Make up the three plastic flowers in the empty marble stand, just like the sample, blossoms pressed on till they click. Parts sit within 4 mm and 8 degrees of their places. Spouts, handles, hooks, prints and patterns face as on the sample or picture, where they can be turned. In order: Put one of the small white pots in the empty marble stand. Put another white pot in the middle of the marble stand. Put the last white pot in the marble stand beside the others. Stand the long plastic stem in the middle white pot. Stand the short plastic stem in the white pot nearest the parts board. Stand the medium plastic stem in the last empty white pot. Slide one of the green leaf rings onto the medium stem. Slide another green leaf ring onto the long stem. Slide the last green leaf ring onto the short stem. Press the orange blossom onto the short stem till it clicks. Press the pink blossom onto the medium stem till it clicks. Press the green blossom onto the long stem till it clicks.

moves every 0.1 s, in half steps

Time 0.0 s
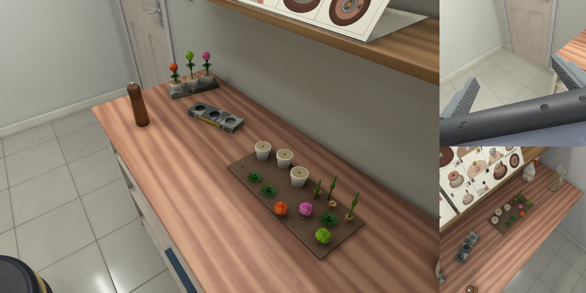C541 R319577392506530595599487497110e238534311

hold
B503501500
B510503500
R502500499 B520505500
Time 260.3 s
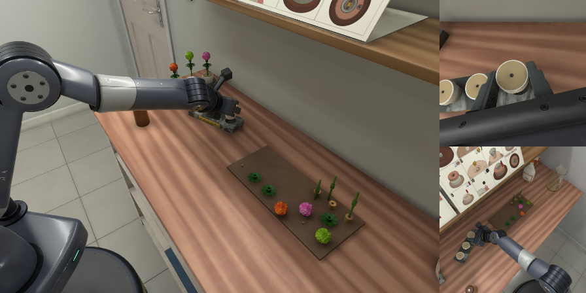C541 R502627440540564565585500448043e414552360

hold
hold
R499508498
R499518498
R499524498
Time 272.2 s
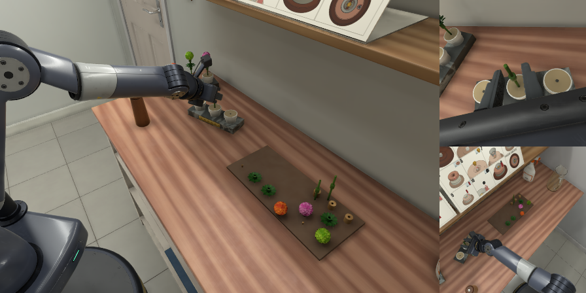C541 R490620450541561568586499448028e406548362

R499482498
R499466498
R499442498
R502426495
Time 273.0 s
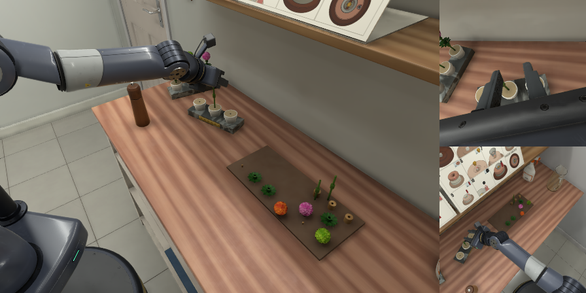C541 R494603442545561565583499444033e402543355

R549512402500518500500
R550516404500518500500
R548520405498518501500
R548520405498520501500
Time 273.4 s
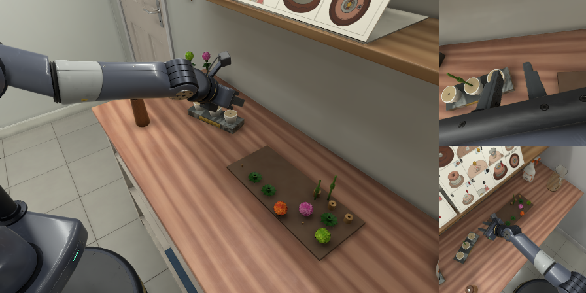C541 R505607421553561559575500433033e404541349

R549520402500522500500
R547520403500522500500
R547520403498520501500
R548520405498520501500
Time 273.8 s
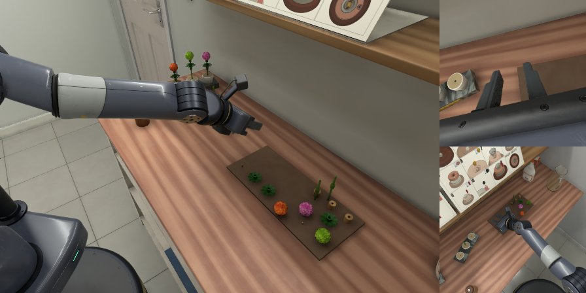C541 R516611400561562550563500423033e407542343

R549520402500520500500
R545518404500520500500
R547518403500520500500
R548520405500518500500
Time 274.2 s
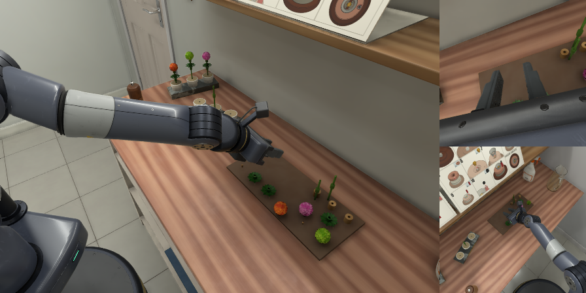C541 R529617377568562539549500413033e412544338

R549522407498518501500
R550524413498516501500
R553528423500510500500
R552530441500506500500
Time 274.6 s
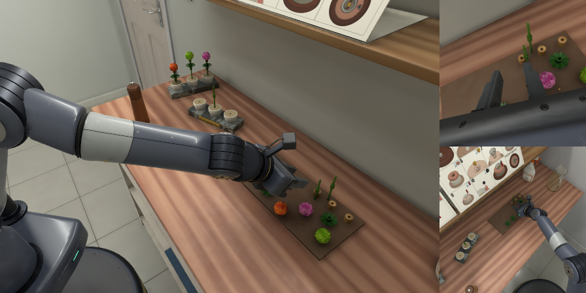C541 R540623359571563532541500409033e420550333

R541526466
R524518489
R509508500
hold
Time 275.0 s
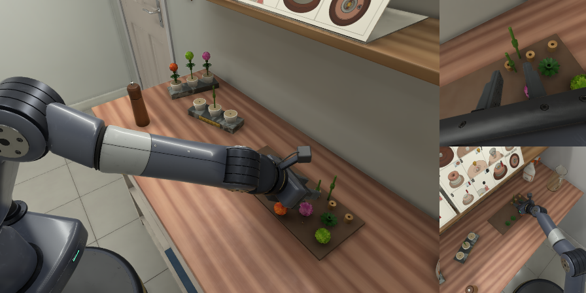C541 R545627357571563531540500409033e426555332

R497496499
hold
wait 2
R498496501
R497496502
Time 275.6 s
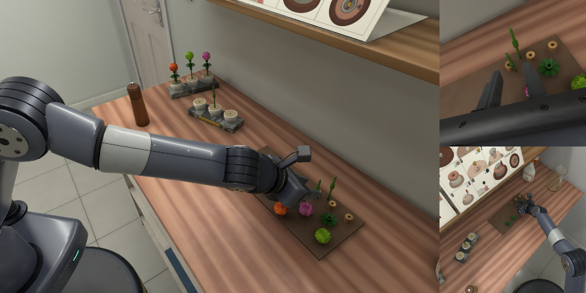C541 R545626357571563531540500408033e426555332

hold
hold
hold
R508506502502500499494
R517514506
